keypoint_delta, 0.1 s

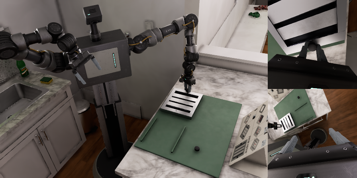R -293 674 1076, 42 90 -10, -63 22 -74, 110. L 301 1121 1462, 0 100 0, -50 0 86, 28. Base. Camera 1184, -6 59 80, 100 10 0

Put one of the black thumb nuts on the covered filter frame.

R501500500 L501501501492500513507500487 B500500500
